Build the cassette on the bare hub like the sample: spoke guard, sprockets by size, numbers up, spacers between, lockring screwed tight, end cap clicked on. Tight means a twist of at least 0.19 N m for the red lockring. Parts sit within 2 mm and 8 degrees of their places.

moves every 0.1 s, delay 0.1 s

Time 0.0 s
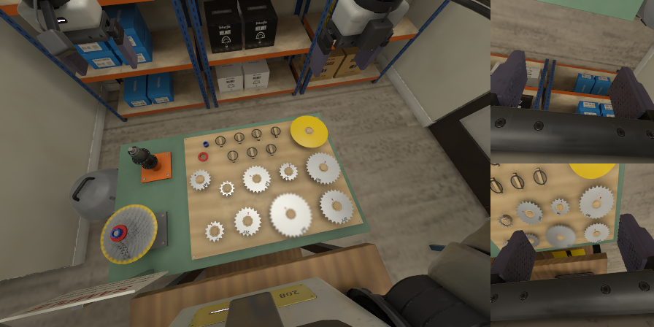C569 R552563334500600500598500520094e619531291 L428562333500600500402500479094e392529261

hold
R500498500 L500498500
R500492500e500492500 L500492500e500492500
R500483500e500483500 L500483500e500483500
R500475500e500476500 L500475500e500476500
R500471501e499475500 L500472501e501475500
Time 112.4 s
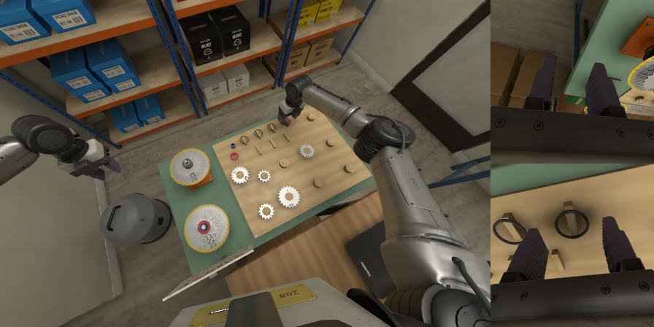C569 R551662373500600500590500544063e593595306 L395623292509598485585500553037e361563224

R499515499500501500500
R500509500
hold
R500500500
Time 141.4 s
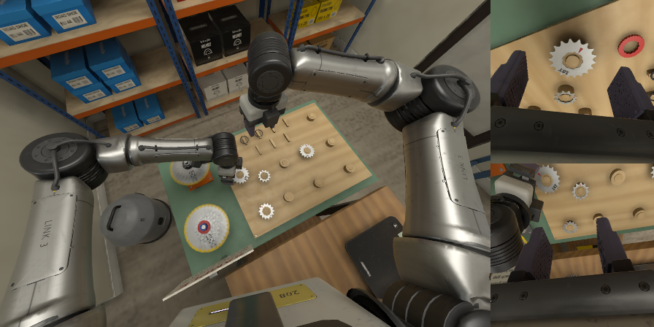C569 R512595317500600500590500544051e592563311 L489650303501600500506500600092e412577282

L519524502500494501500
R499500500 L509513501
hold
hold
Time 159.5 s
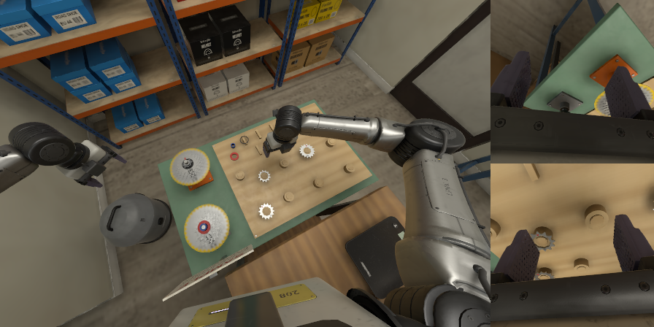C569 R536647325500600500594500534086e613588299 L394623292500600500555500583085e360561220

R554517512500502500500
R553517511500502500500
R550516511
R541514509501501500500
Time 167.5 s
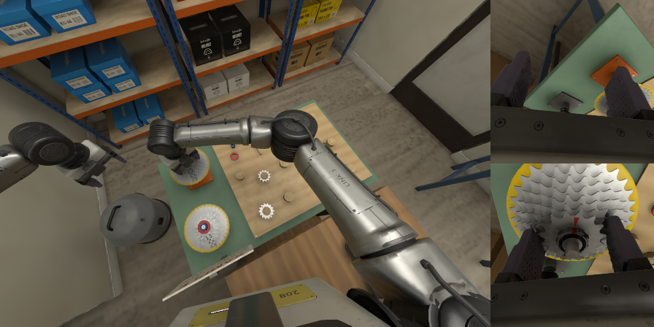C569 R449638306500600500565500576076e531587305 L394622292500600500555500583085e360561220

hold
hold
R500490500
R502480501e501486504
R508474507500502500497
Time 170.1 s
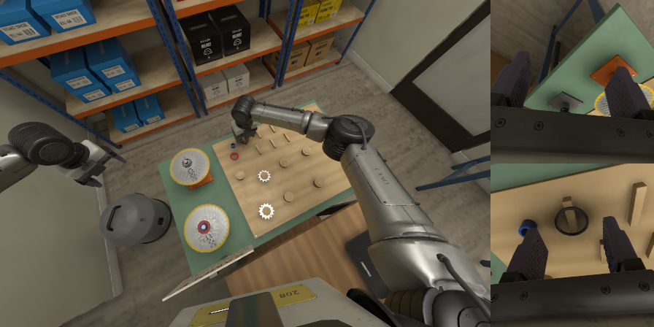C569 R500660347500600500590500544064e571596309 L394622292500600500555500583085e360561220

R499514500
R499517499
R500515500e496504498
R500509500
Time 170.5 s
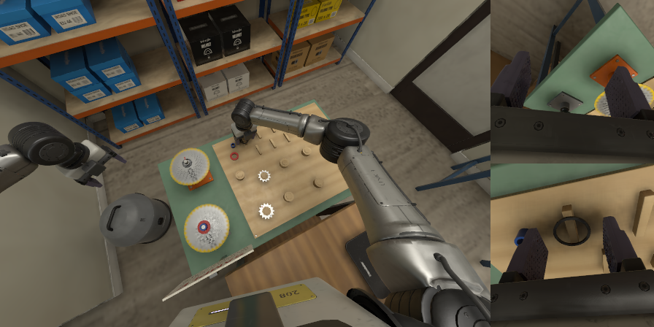C569 R500666347500600500590500544064e569599309 L394622292500600500555500583085e360561220

hold
hold
R500500500501500500469
hold
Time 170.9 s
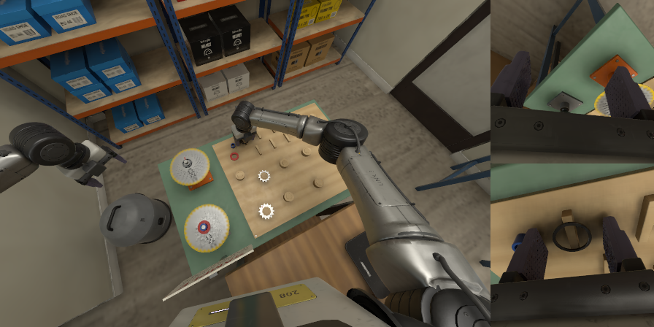C569 R500668347500600500590500544064e569599308 L394623292500600500555500583085e360562220

R500500500500500500500
hold
hold
hold
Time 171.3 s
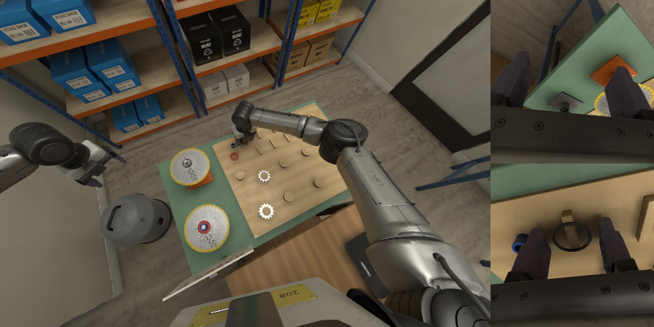C569 R500668347500600500590500543051e569599308 L394623292500600500555500583085e360562220

hold
hold
R500499500
R500493500
R500486500500500500490
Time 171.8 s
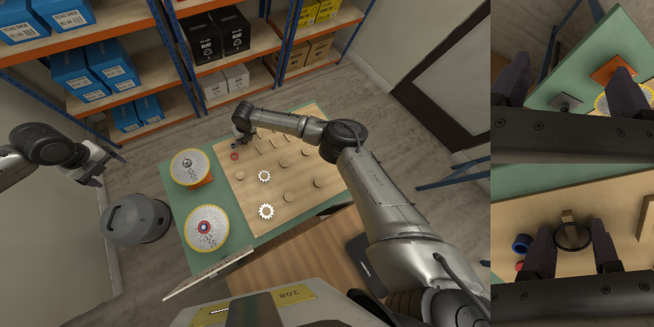C569 R500668347500600500590500544041e569599308 L394623292500600500555500583085e360562220

R500482500
R500483500
R500489500
hold
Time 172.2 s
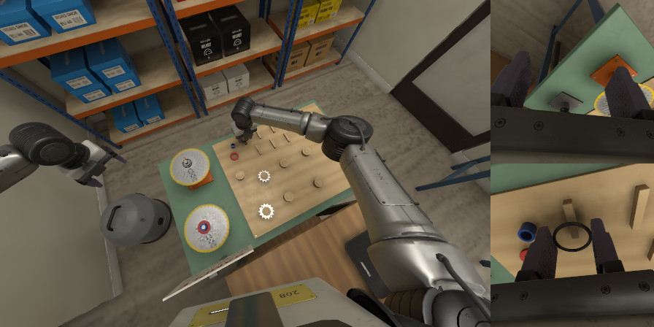C569 R500661347500600500590500544040e570596309 L394623292500600500555500583085e360562220

hold
R500500500
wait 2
R494493496
R488484490
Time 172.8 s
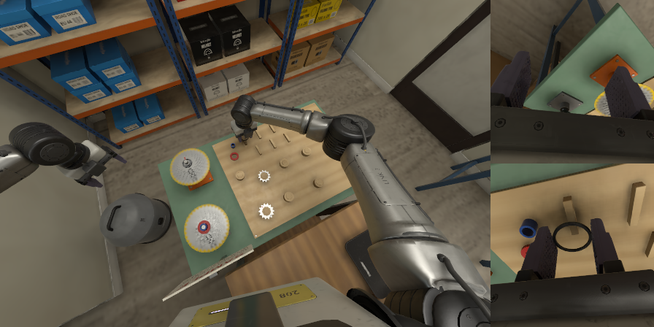C569 R500660347500600500590500543040e571596309 L394623292500600500555500583085e360562220

R479474484
R474468479
R470463476e485482506
R469461475
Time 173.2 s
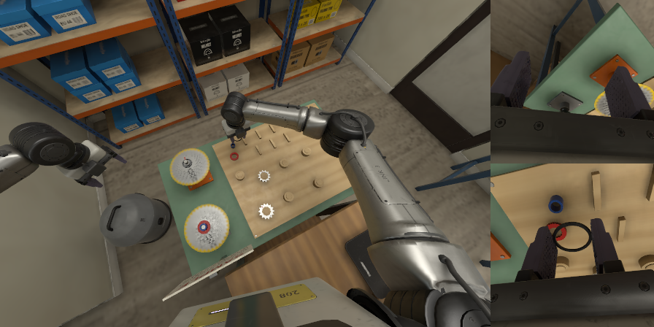C569 R491649340500600500590500544040e568593311 L394623292500600500555500583085e360561220

R468462475
R466465473
R463470471
R461476469
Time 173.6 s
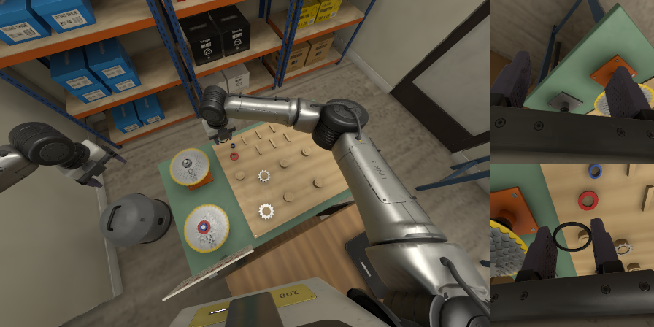C569 R478634329500600500590500543040e560586312 L394623292500600500555500583085e360561220

R458485467
R457492465e460494494
R457498465
R459501468
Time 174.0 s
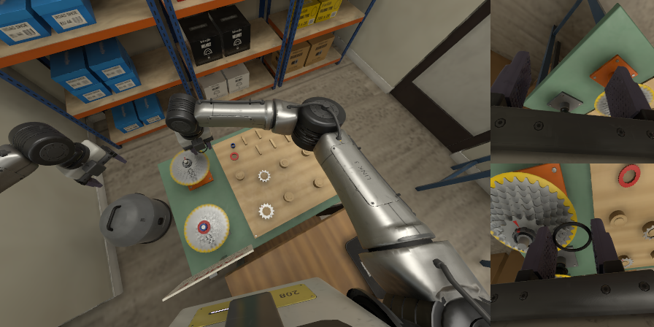C569 R461628315500600500590500544040e545583311 L394622292500600500555500583085e360561220

R468506475
R478510483
R490514492
R497515497
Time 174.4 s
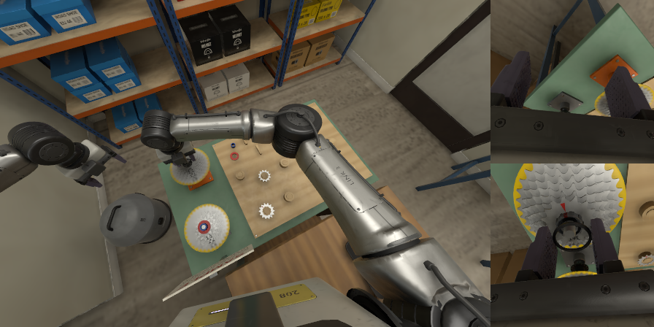C569 R449631306500600500590500544040e532584306 L394622292500600500555500583085e360561220

R500511500
R500504500
hold
hold
R501501500
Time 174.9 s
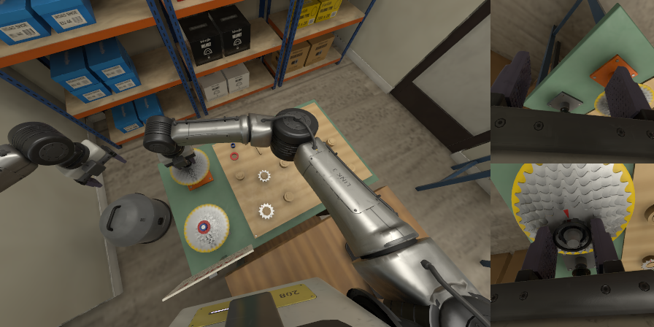C569 R449634305500600500590500544040e531586305 L394622292500600500555500583085e360561220

R501503500
R501504500
R500504500
R500504500
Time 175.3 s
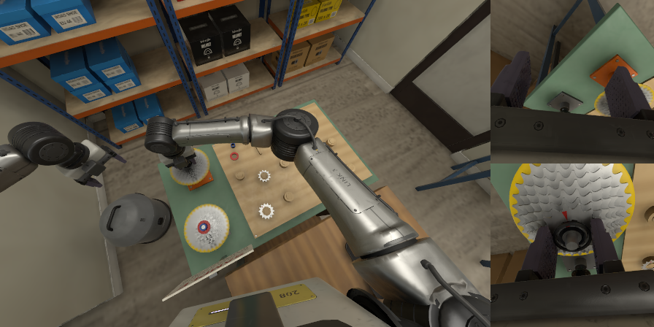C569 R449635306500600500590500544040e531587305 L394622292500600500555500583085e360561220

R500504500
hold
hold
hold
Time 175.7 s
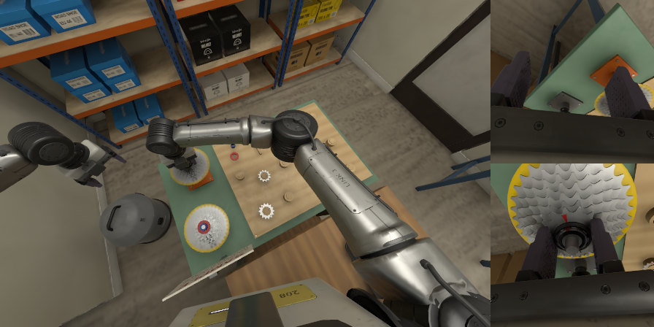C569 R449636306500600500590500544040e531587305 L394622292500600500555500583085e360561220

R500500500500500500512
hold
hold
hold
hold
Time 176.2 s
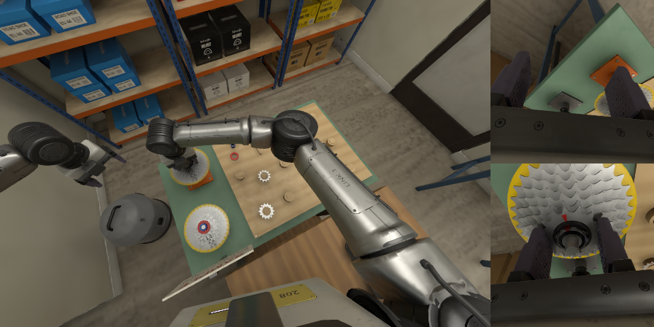C569 R449636306500600500590500544052e531587305 L394622292500600500555500583085e360561220

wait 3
R500490500
R502480499500500500503
R512475494
R524478488500500500509
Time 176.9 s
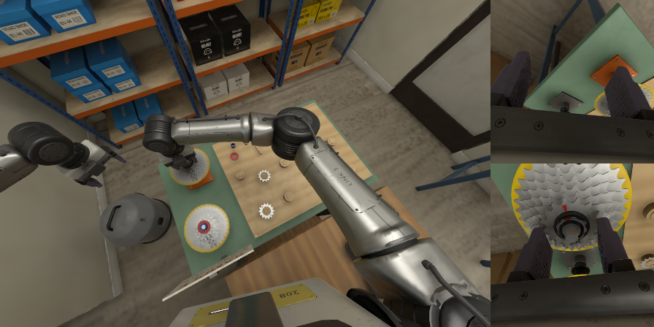C569 R450631305500600500590500544052e531586306 L394622292500600500555500583085e360561220

R538486480e535495512
R547495475500499500513
R551500473
R552502472499499499506
